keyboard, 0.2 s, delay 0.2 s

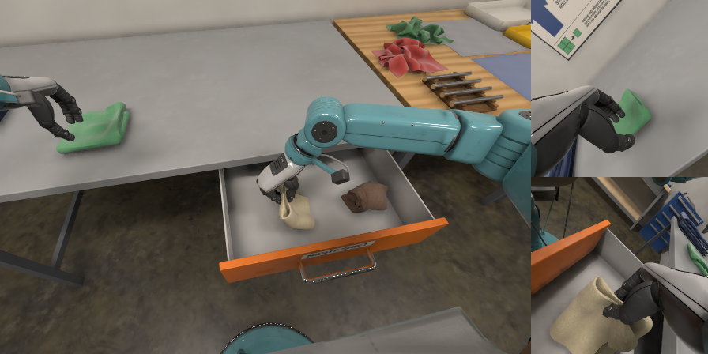R 35 470 273, 16 99 3, -97 17 -19, 4, tips 21 27 125, 21 47 125, 4 44 124. L -401 320 358, -2 100 7, 19 7 -98, 36, tips 15 -22 124, 21 -72 125, 4 -72 126. Base. Head -12 54. Camera 1243, 0 81 58, 100 0 0

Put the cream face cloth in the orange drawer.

R> a9 f5 s2 j1 x4
